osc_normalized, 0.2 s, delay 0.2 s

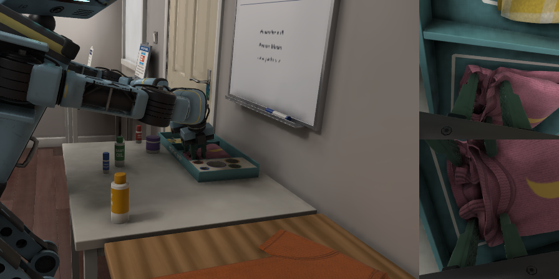R 630 53 807, 19 20 -96, 98 -1 19, 28. L 632 144 810, 19 -28 -94, 98 -1 20, 29. Base. Camera 130 -1210 1248, 38 89 -26, 92 -37 7

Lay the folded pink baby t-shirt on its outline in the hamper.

[0.005, -0.002, 0.020, -0.015, 0.044, 0.001, 0.48, -0.001, -0.003, 0.023, -0.002, 0.034, -0.001, 0.48, 0.000, 0.000, 0.000]
